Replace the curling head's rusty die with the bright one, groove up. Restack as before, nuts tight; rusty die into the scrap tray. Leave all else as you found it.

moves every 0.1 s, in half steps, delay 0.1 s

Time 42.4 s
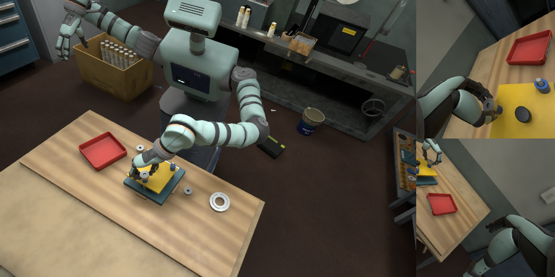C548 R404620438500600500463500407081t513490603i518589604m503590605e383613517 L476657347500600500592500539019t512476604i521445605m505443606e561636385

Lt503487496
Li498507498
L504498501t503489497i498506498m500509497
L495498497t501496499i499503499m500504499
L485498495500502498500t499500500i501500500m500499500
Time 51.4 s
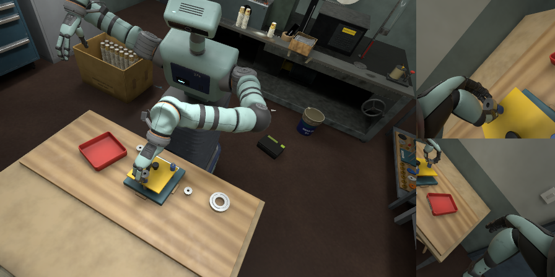C548 R404620438500600500463500407081t513490603i518589604m503590605e383613517 L476656347500600501527499596020t514476604i520444605m505442605e553620388

L504496501500402500500
L504496501500402500500
L504496501498400500500
L507492503498408500500t498491498i500505499
L509470502498448500500
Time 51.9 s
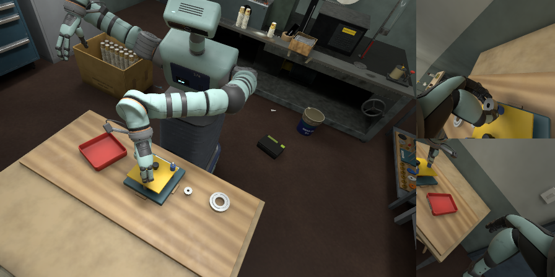C548 R404620438500600500463500407081t513490603i518589604m503590605e383613517 L476656346500600501438499578020t514477604i520444605m505443605e527614398

L514448499498488500500
L537454491500514500500t499489498i499505499m500505499
L557472482500528500500
L574502474500530500500
L581528468500528500500t501491498
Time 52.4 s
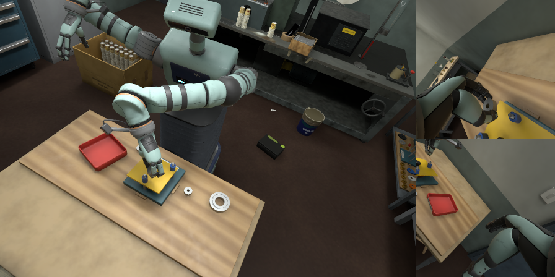C548 R404620438500600500464500407081t513490603i518589604m503590605e383613517 L485648343500600500437500578020t512476605i520445605m505443605e540609395

L577546469500524500500t501493498i500503499m500504498
L572556475500522500500t500495498i500502499
L563566479500522500500t500497499m500503499
L552574484500522500500t500495499
L537576489502518500500t501491498i499503499m500504499
